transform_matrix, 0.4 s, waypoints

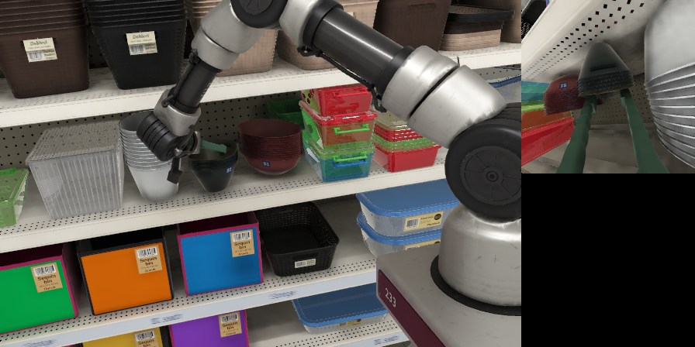R 351 -624 972, -39 -81 -43, 90 -43 0, 46. Camera 454 493 1353, -18 -91 -38, -97 23 -7
matrix: 0.187 0.901 -0.392 0.351 0.388 -0.435 -0.813 -0.624 -0.903 0.000 -0.431 0.972; gripper: 0.046

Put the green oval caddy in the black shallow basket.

matrix: 0.179 0.898 -0.403 0.340 0.368 -0.441 -0.819 -0.644 -0.912 -0.002 -0.409 0.949
